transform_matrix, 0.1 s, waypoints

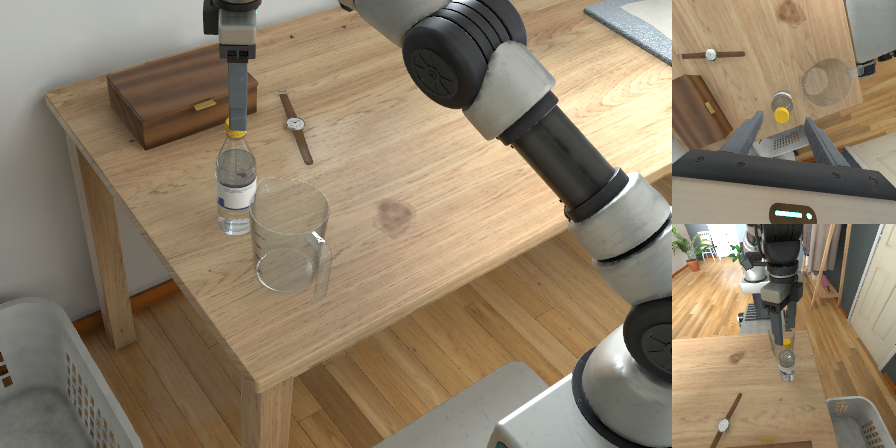R 662 162 253, 0 0 -100, -86 51 0, 77. Camera -149 636 946, 54 -46 -70, -58 -81 8
matrix: -0.507 -0.862 0.001 0.662 -0.862 0.507 0.001 0.162 -0.002 0.000 -1.000 0.253; gripper: 0.077

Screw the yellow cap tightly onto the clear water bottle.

matrix: -0.506 -0.862 -0.003 0.638 -0.862 0.506 0.005 0.156 -0.002 0.005 -1.000 0.303
